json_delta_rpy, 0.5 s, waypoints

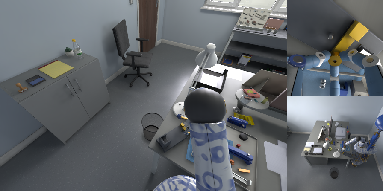R 485 141 43, -1 -1 -100, 92 -39 0, 18, tips 0 -18 145, 14 9 145, -15 8 145. Base. Head 31 46. Camera 9 193 765, 59 36 -72, 52 -85 0

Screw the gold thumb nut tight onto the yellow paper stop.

{"arm": {"position": {"x": 0.0, "y": 1.9, "z": 2.9}, "rotation": {"roll": 0.3, "pitch": -0.6, "yaw": -64.1}, "grip": 0.03, "thumb": {"thumb_x": 0.0, "thumb_y": 11.3, "thumb_z": -5.4}, "index": {"index_x": -13.7, "index_y": -10.9, "index_z": -8.8}, "middle": {"middle_x": 14.8, "middle_y": -7.4, "middle_z": -8.1}}, "base": {"forward": 0.4, "left": -0.1, "turn_left": 0.1}}
